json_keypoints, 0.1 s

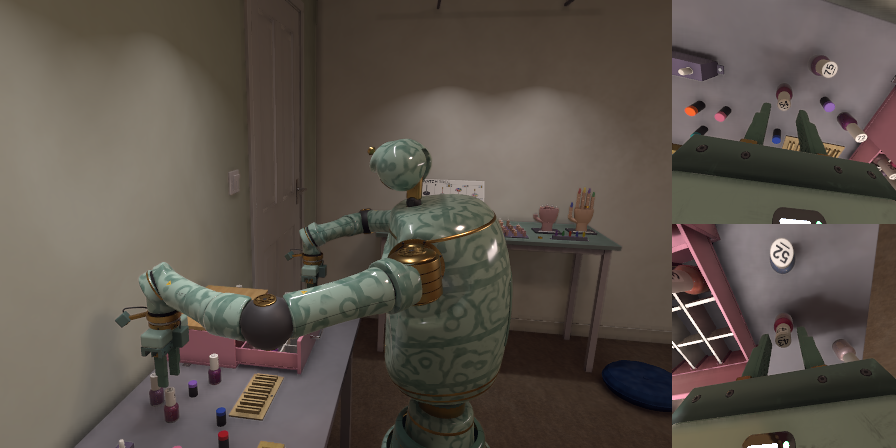R 418 -240 75, 0 0 -100, 1 -100 0, 37. L 603 323 110, 0 1 -100, 1 -100 -1, 37. Base. Camera 97 1113 661, 17 -96 -23, -98 -18 1
{"right": {"points": [418.0, -240.8, 195.1, 418.0, -212.0, 75.2, 418.4, -268.6, 75.0]}, "left": {"points": [602.8, 321.8, 229.9, 603.0, 294.3, 109.7, 602.2, 350.9, 110.1]}, "base": [0.0, 0.0, 0.000]}

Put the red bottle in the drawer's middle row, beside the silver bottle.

{"right": {"points": [418.3, -240.4, 185.2, 418.6, -211.5, 65.4, 419.0, -268.1, 65.0]}, "left": {"points": [602.8, 322.0, 229.9, 603.0, 294.5, 109.7, 602.2, 351.1, 110.1]}, "base": [-0.1, 0.1, 0.000]}
